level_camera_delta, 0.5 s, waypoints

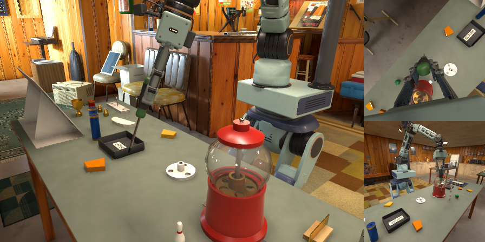R -75 168 624, -35 93 -3, -9 0 100, 30. Base. Camera 486, 0 36 93, 100 0 0

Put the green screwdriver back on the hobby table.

R443568524504585513470 B500500500
